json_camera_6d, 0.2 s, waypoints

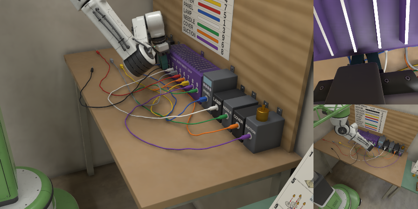R 35 -183 1696, 19 82 53, 38 44 -81, 12. Base. Camera 1553, -2 -88 -48
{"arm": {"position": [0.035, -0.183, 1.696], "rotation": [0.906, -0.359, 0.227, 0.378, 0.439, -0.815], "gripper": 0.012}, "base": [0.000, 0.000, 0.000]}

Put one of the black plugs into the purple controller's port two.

{"arm": {"position": [0.049, -0.186, 1.700], "rotation": [0.902, -0.376, 0.214, 0.377, 0.441, -0.814], "gripper": 0.000}, "base": [0.000, 0.000, 0.000]}
